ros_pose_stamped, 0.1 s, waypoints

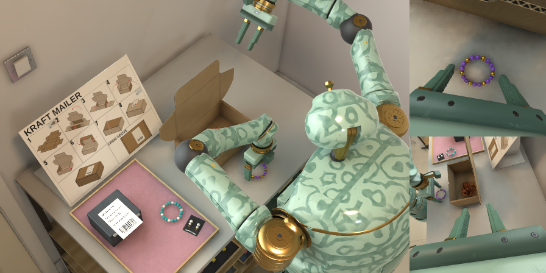R 615 -265 271, -1 65 -76, 100 2 0, 36. L 368 -63 19, -1 1 -100, 1 -100 -1, 92. Base. Camera -130 735 1463, 40 -43 -81, -74 -68 0
right_pose: {position: {x: 0.6149, y: -0.2652, z: 0.2713}, orientation: {x: -0.659, y: -0.669, z: -0.240, w: 0.246}}
right_gripper: {position: 0.0363}
left_pose: {position: {x: 0.3684, y: -0.0628, z: 0.0186}, orientation: {x: -1.000, y: -0.003, z: 0.003, w: 0.003}}
left_gripper: {position: 0.0919}
base: {forward: 0.0000, left: 0.0000, turn_left: 0.000}

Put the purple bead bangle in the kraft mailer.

right_pose: {position: {x: 0.6148, y: -0.2643, z: 0.2711}, orientation: {x: -0.659, y: -0.670, z: -0.241, w: 0.244}}
left_pose: {position: {x: 0.3679, y: -0.0633, z: 0.0091}, orientation: {x: -1.000, y: -0.004, z: 0.004, w: -0.002}}
base: {forward: 0.0002, left: 0.0006, turn_left: -0.001}
